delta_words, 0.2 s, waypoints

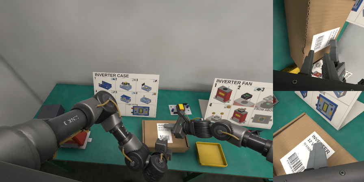R 173 706 352, -64 66 39, 51 -1 86, 0. L 147 683 247, 38 62 69, 1 -75 67, 22. Base. Camera 811, 0 75 66, 100 0 0

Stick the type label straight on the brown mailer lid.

R right 1 up 1 near 4 tipnear 1 tipright 1 open 1 L left 23 up 40 near 6 tipaway 0 open 14 B500500500
